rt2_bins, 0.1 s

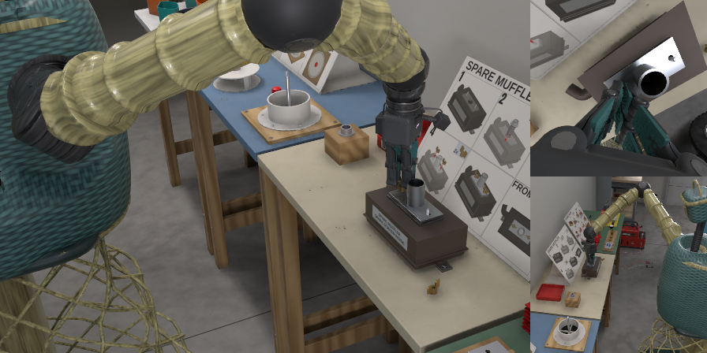R 666 -329 118, 0 0 -100, -77 -63 0, 3. Base. Camera 44 -1319 812, 28 82 -50, 93 -37 -7

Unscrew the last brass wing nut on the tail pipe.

0 128 127 128 128 127 168 255 128 128 128
